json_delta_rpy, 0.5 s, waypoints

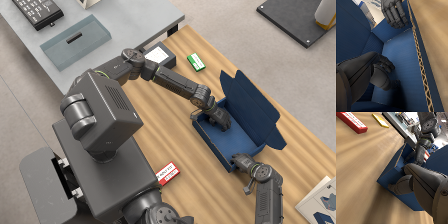R 449 -131 833, 0 5 -100, -4 100 5, 8, tips 13 42 101, 17 63 105, 3 63 105, -10 63 102, -24 63 92. L 492 62 815, 1 -1 -100, -53 85 -1, 31, tips 13 -19 104, 18 -63 106, 3 -62 105, -10 -63 102, -23 -64 92. Base. Camera 84 -303 2034, 19 40 -90, 86 -51 -4

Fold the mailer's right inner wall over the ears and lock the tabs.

{"right": {"position": {"x": 0.6, "y": -1.4, "z": -4.7}, "rotation": {"roll": 5.1, "pitch": 0.5, "yaw": 0.0}, "grip": 0.00, "thumb": {"thumb_x": -1.0, "thumb_y": 11.0, "thumb_z": -5.0}, "index": {"index_x": 0.1, "index_y": -16.0, "index_z": -4.0}, "middle": {"middle_x": 0.0, "middle_y": -10.0, "middle_z": -3.0}, "ring": {"ring_x": 0.0, "ring_y": -5.0, "ring_z": -1.0}, "little": {"little_x": 1.1, "little_y": -2.5, "little_z": -0.1}}, "left": {"position": {"x": -2.4, "y": 2.8, "z": -14.6}, "rotation": {"roll": 0.8, "pitch": 0.6, "yaw": 0.2}, "grip": 0.51, "thumb": {"thumb_x": 0.0, "thumb_y": 9.3, "thumb_z": 0.9}, "index": {"index_x": -0.1, "index_y": -3.9, "index_z": 0.2}, "middle": {"middle_x": -0.3, "middle_y": -1.0, "middle_z": 0.9}, "ring": {"ring_x": 0.0, "ring_y": -0.3, "ring_z": 0.2}, "little": {"little_x": 0.1, "little_y": -0.7, "little_z": 0.0}}}
